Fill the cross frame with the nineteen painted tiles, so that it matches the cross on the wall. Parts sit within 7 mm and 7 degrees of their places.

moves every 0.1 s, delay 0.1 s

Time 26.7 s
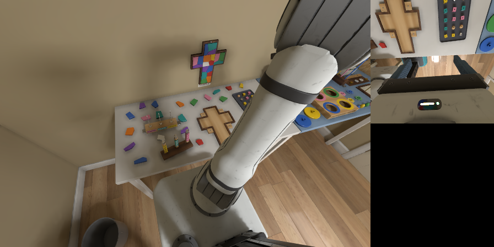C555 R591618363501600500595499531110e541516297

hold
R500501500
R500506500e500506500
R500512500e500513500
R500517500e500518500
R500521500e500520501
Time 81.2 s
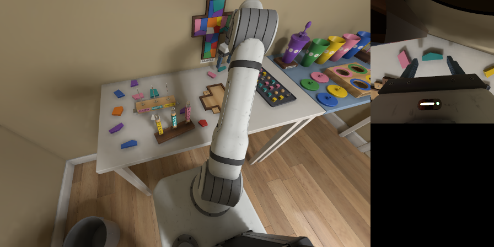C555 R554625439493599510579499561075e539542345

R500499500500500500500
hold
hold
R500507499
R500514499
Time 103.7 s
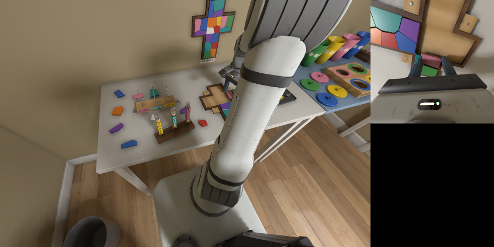C555 R554628383500600500439500580049e533518308

R504500501
R503500501
hold
hold
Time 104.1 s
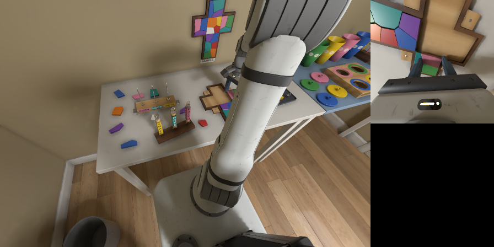C555 R556628384500600501439500579049e534518308

hold
R500500499500500500510
R500500499500500500507
hold
hold
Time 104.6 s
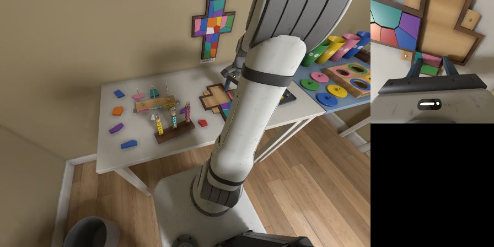C555 R556628384500600501439500579057e534518308

R500497500
R499492500500501500500
R489488504500505499508
R471486509501510499500
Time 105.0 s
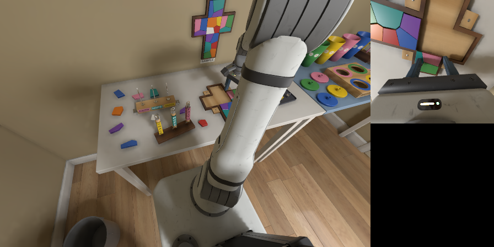C555 R555626384500600501440500580056e534518308

R455489514501516499500
R446493516501520499500
R441497517500521499500
R440499517500522499500
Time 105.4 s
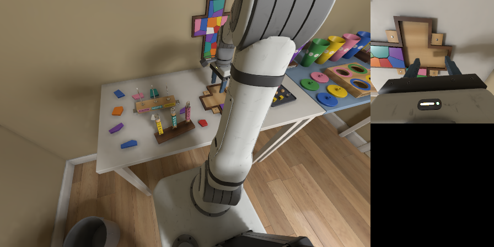C555 R535622390503600502462499592064e528518307

R439500515501522499500
R439501512501522499500
R438500508500522499500
R438500504500522499500
